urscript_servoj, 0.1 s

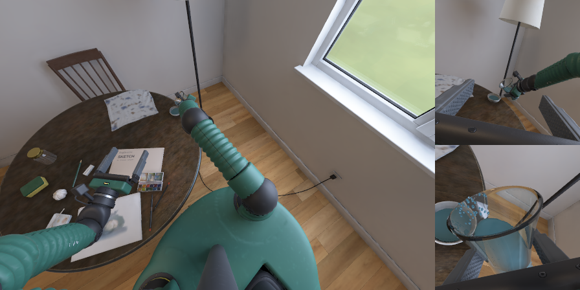R joints -1 73 -26 66 142 5 19, 776 -409 28, 69 -33 -64, 15 -80 58, 72. L joints -2 18 -8 145 122 75 17, 485 26 285, 65 -75 -13, -76 -65 2, 110. Torso joints 619. Base. Head -43 61. Camera 84 -46 789, 36 -33 -87, -68 -73 0
servoj([-0.0181, 1.2722, -0.4582, 1.1452, 2.4843, 0.0834, 0.3388]) # right
rq_move(89) # right
servoj([-0.0319, 0.3129, -0.1418, 2.5290, 2.1294, 1.3171, 0.3011]) # left
rq_move(0) # left
set_torso([0.619])
set_base([0.000, 0.000, 0.0000])
set_head([-0.7457, 1.0599])

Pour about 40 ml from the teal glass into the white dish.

servoj([-0.0357, 1.2965, -0.4631, 1.0993, 2.4613, -0.0030, 0.3277]) # right
rq_move(103) # right
servoj([-0.0309, 0.3133, -0.1425, 2.5294, 2.1281, 1.3186, 0.3009]) # left
